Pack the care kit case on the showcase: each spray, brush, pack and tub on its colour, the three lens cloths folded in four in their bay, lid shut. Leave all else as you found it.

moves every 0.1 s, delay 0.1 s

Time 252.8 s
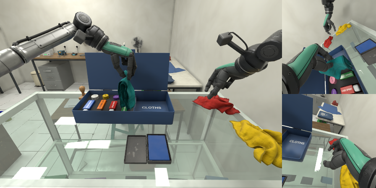C528 R563553359467594508524500597025t515519625i515575626m506543574r490540566l479539559e621528262 L488543369520598505402521492000t514466625i524452625m507449626r490457556l478458551e423525295 E500523

B503489500
B503490500
B503490500
B502491500
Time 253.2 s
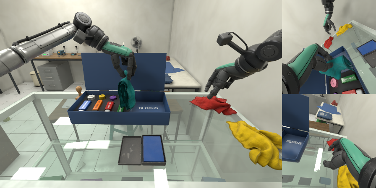C528 R563553359467594508524500597025t515519625i515575626m506543574r490540566l479539559e620528261 L488543369520598505402521492000t514466625i524452625m507449626r490457556l478458551e422525295 E500523

B502491500
B502492500
B502493500
B502494500
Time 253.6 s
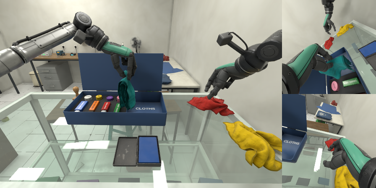C528 R563553359467594509524500597025t515519625i515575626m506543574r490540566l479539559e621528262 L488543369520598505402521492000t514466625i524452625m507449626r490457556l478458551e422525295 E500523

B502494500
B501495500
B501496500
B501497500
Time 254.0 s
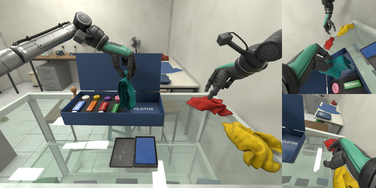C528 R563553359467594508524500597025t515519625i515575626m506543574r490540566l479539559e621528262 L488543369520598505402521492000t514466625i524452625m507449626r490457556l478458551e423525295 E500523

B501497500
hold
hold
hold
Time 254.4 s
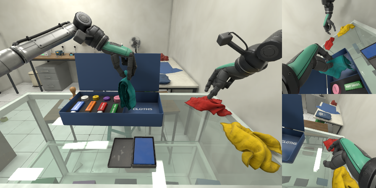C528 R563553359467594508524500597025t515519625i515575626m506543574r490540566l479539559e621528262 L488543369520598505402521492000t514466625i524452625m507449626r490457556l478458551e423525295 E500523

hold
hold
hold
hold
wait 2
